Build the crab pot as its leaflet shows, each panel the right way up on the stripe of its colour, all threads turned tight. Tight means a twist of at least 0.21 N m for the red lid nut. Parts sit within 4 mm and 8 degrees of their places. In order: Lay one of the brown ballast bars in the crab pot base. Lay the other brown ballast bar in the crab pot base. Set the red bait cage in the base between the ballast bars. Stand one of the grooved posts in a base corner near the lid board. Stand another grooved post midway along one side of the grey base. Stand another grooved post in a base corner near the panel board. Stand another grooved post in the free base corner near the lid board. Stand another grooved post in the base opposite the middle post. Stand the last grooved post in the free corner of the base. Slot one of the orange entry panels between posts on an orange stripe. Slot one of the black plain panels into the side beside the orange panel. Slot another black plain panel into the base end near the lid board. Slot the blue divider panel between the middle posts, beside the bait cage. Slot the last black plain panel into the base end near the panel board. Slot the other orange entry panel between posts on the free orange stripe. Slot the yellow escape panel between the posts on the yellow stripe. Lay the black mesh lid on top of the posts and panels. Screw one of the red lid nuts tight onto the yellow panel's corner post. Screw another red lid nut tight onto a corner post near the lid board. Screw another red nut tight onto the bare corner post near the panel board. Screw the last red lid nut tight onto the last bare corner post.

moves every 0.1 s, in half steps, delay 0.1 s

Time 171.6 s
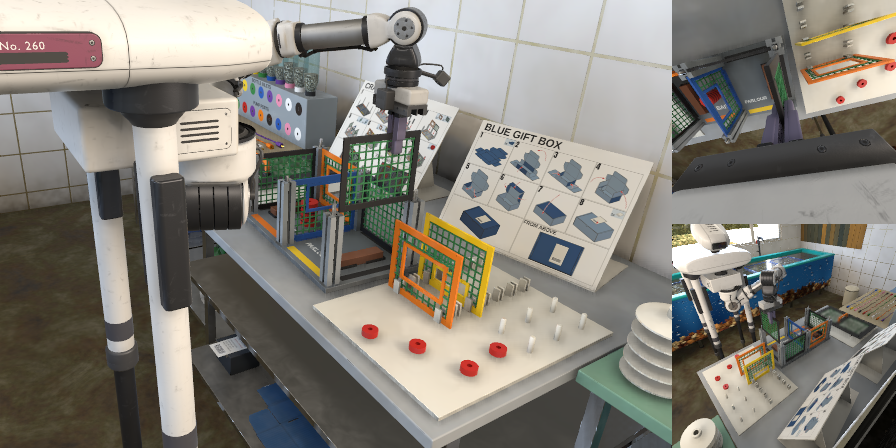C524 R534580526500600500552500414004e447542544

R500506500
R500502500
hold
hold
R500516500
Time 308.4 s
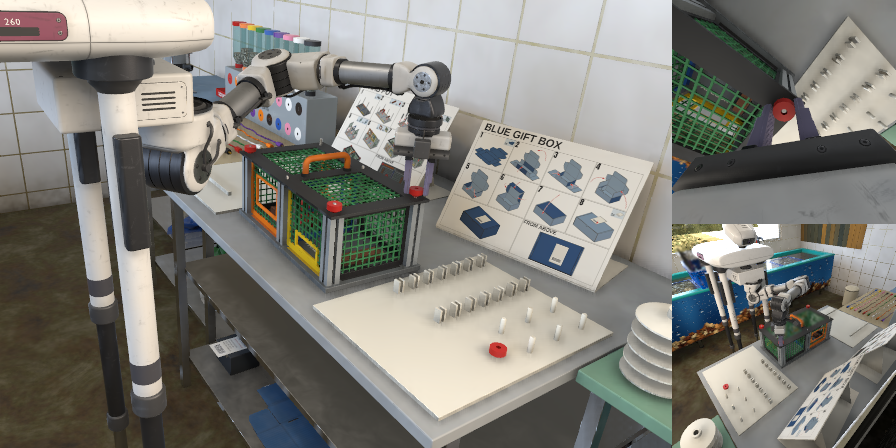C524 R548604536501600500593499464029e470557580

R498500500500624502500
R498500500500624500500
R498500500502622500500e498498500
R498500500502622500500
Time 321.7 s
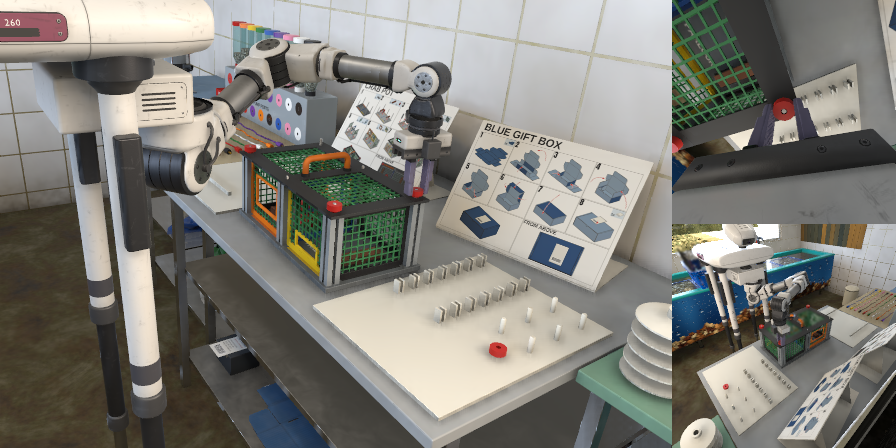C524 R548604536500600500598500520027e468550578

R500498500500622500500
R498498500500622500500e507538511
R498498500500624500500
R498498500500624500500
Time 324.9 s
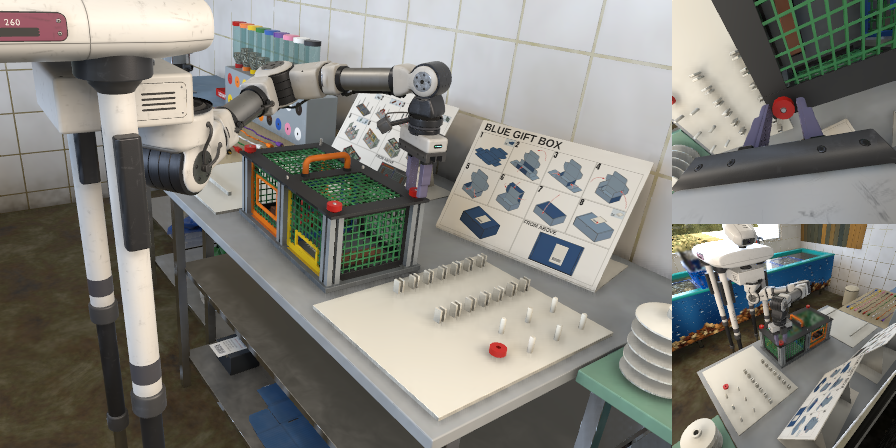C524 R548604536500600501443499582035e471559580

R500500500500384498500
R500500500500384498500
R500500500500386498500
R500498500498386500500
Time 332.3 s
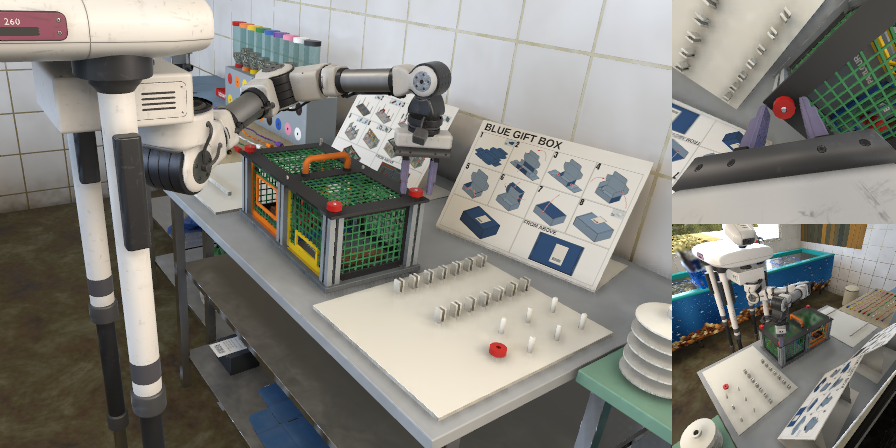C524 R548603535501600500400501501046e471562581

R500492500
R502474496500502500500
R505462489500498500500
R509462475500488500500
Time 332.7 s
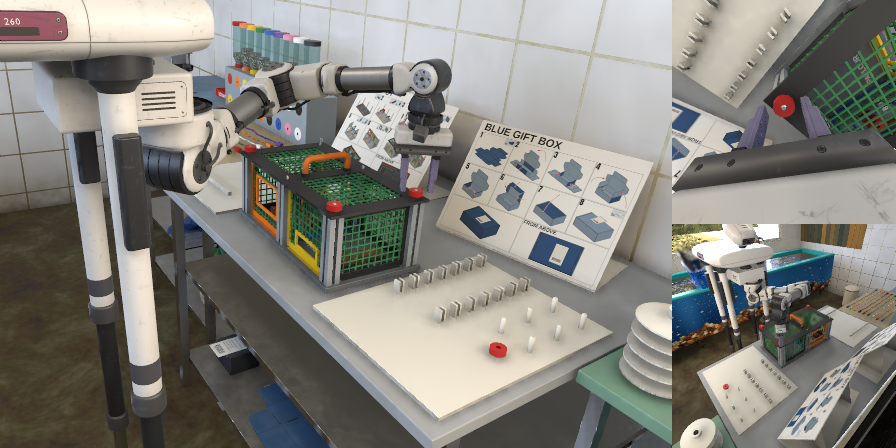C524 R549600535501600500400501501046e472560579

R516476458500476500503
R524502439500464500500
R530528426500456500500
R534542418500452500500
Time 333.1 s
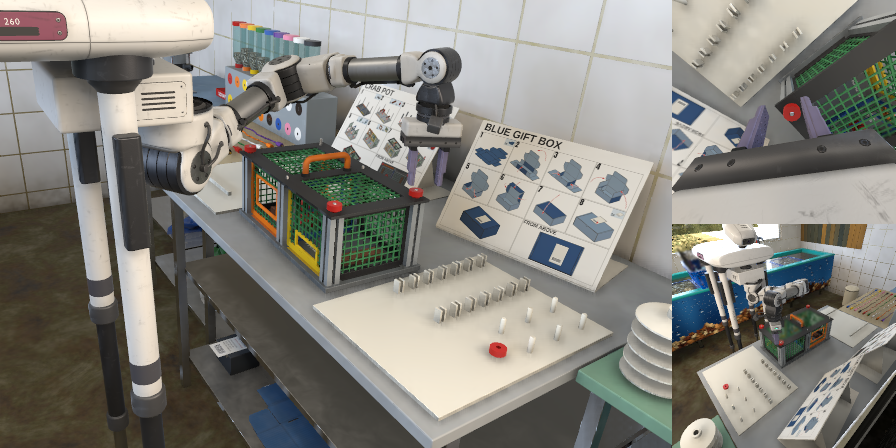C524 R552597525500600500402500481049e480556574

R533546416500450500500
R533546416500450500500
R533546416498452500500
R535544414498452498500
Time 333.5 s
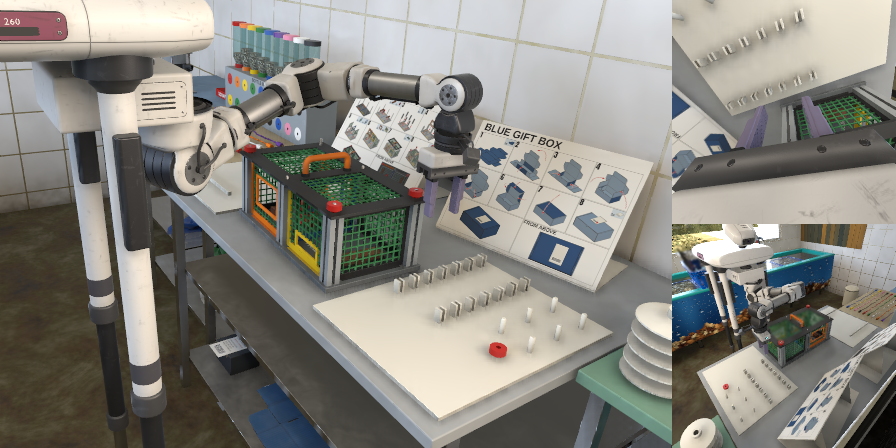C524 R560608505500600500417500444049e492557564

R533544414500450498500
R533546416500450500500
R533546416500452500500
R533546416500452498500
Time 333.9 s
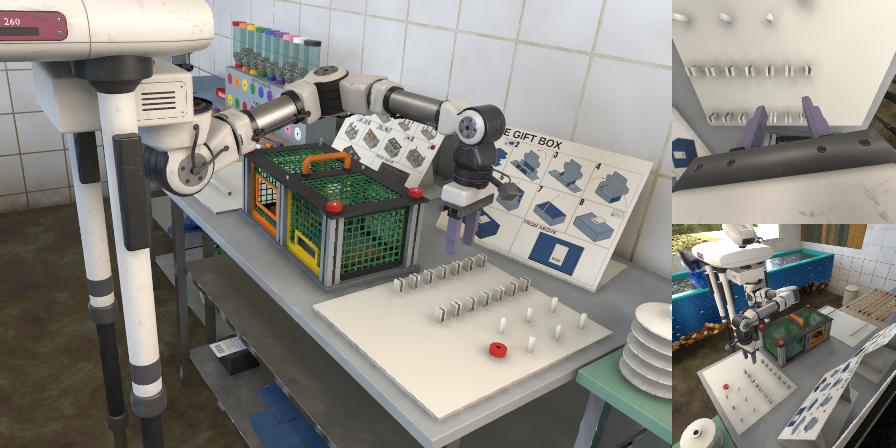C524 R566617489499600500439500421049e504559552

R533544416500450498500
R533546416500450500500
R534546418500452500500
R532544420500454498500
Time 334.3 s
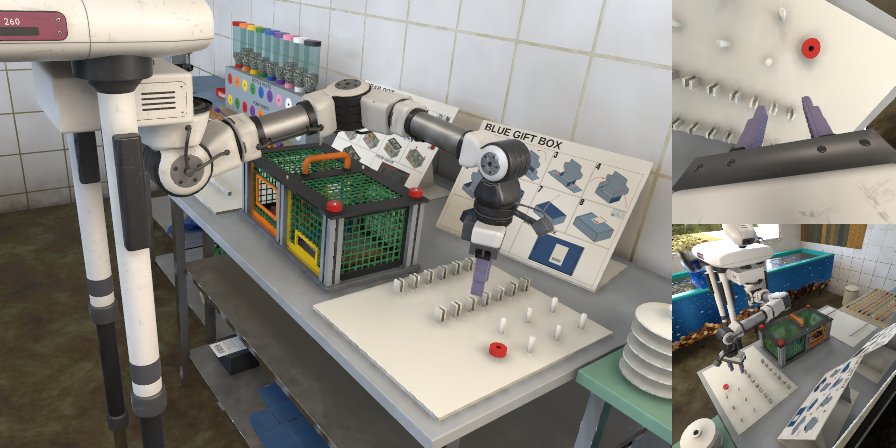C524 R574628469499600500474500403049e514563537

R529536431500458498500
R521528448500468500500
R513518466500480500500
R506508485
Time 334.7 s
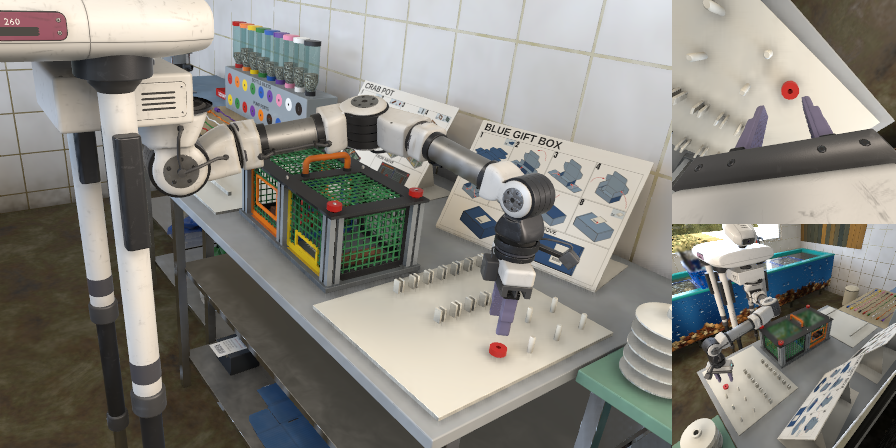C524 R578634458499600500498500400049e519567525

hold
R500500500
hold
R500504500
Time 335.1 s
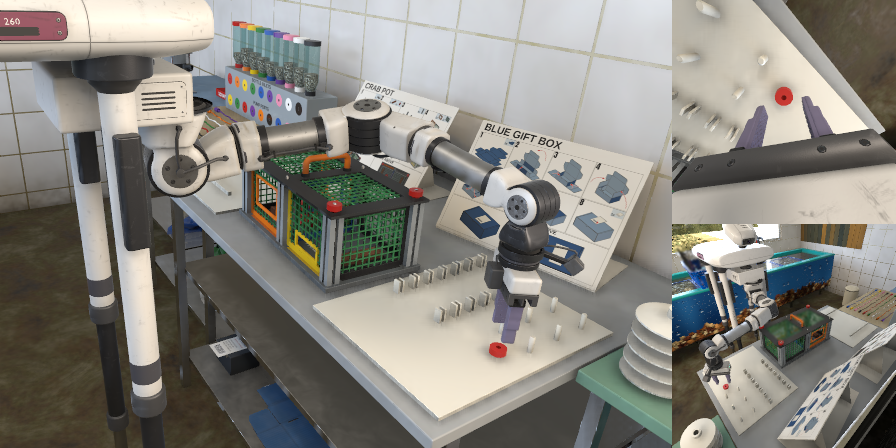C524 R579634457500600500499500400049e519567524

R500518500
R500532500
R500540500500500498500
R500538500
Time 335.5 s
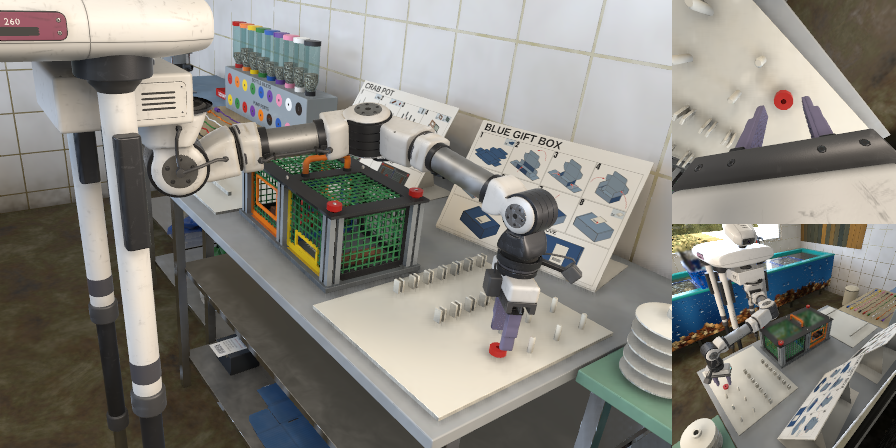C524 R579640457500600500499500400049e520570525

R498534500
R500526500
R500514500
hold
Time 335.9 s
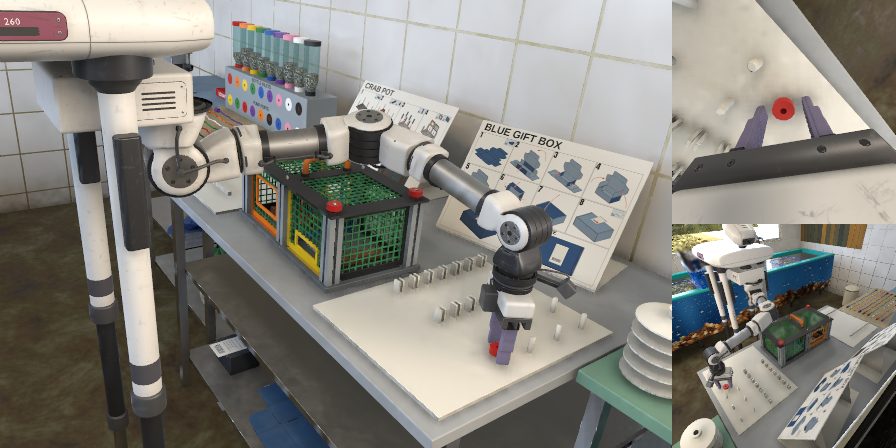C524 R579645457500600500499500400049e520572525

hold
R500500500500500500460
R500500500500500500460
R500500500500500500460
hold
R500500500500500500460
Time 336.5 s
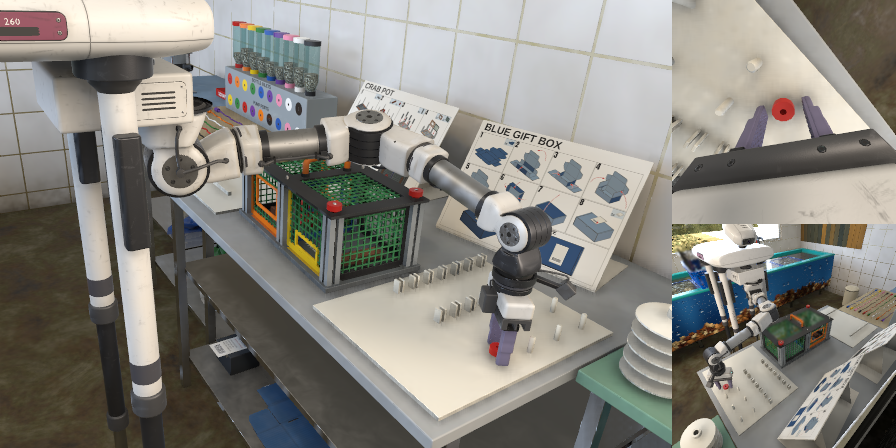C524 R579645457500600500499500400039e520572525

R500500500500500500468
hold
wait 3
R500478500
R500454502
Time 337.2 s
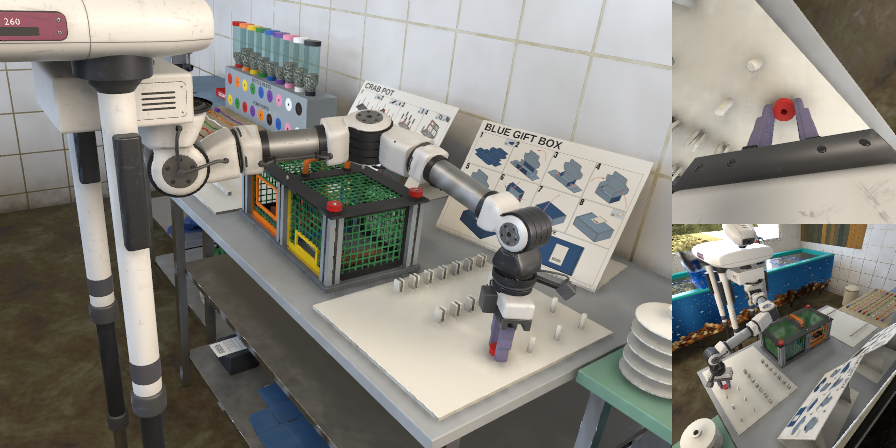C524 R579645457500600500499500400028e520572525

R499424506500498500500
R493408513500492500500
R485398528500484500500
R477404545500476502500
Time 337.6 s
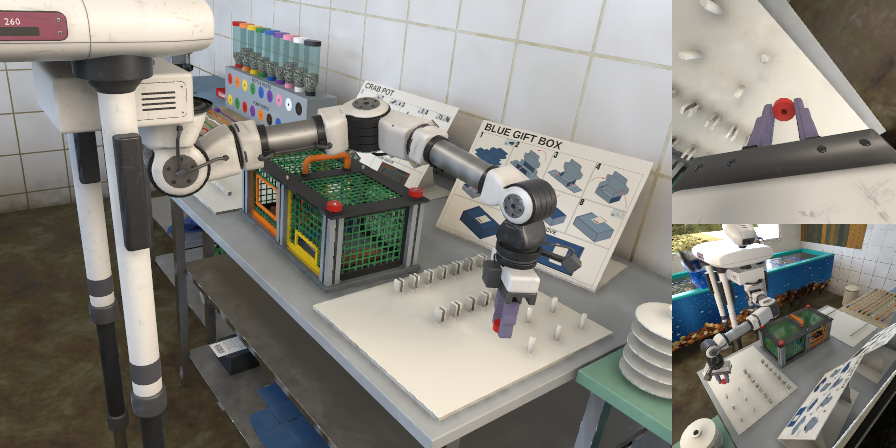C524 R578629459501600500503500400028e517562528

R469416564500468502500
R462432576500460502500
R457450585500454500500e450468578
R455464589498452500500e451494584
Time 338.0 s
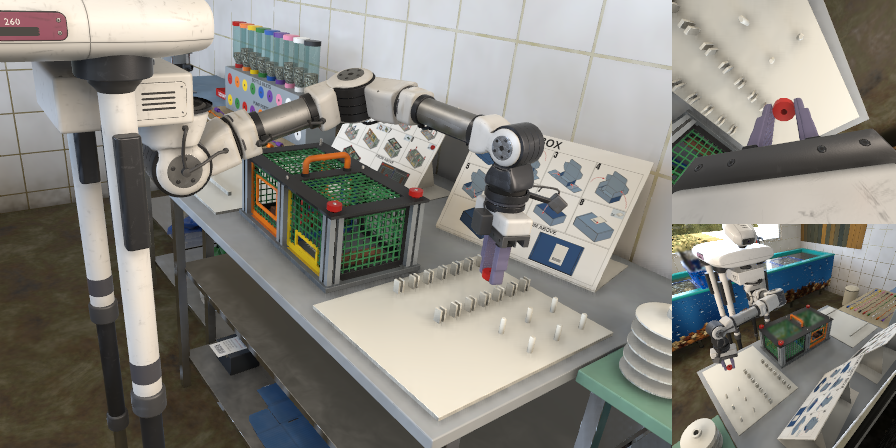C524 R570611475501600500532500405028e508552542

R454474593500452502500e444498582
R454476593500450502500e440488575
R453476591500450502500e437494571
R453476591500450500500e437506569
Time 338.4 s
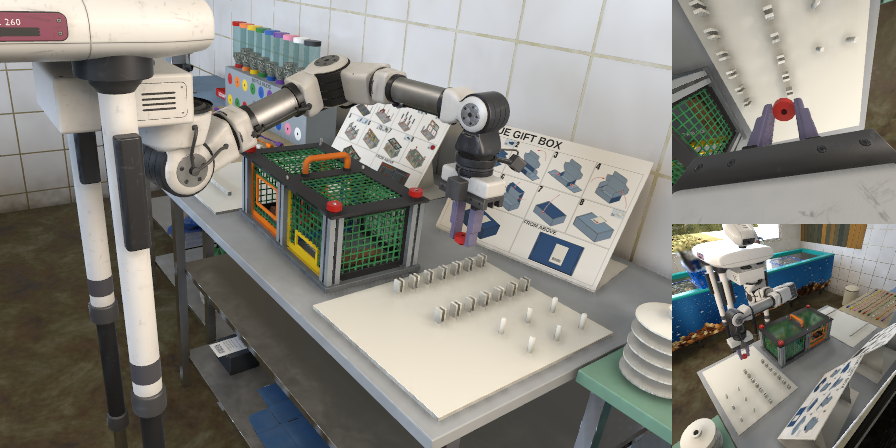C524 R561606492501600500560499420028e496551559

R453478591500452502500e432502564
R453478591500452502500
R453476591500452500500
R453476591500450500500
